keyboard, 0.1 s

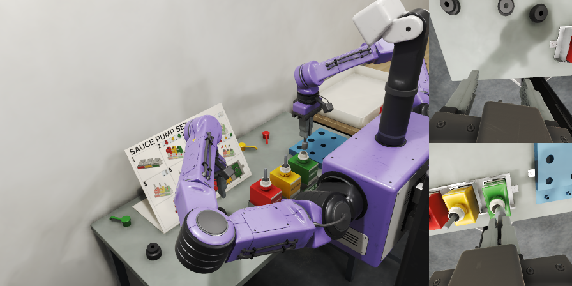R 261 707 1127, 1 100 1, 73 -1 68, 9. L -61 705 820, 0 100 0, 87 0 48, 68. Base. Camera 925, -4 54 84, 100 7 0

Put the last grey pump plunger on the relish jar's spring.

R> x3
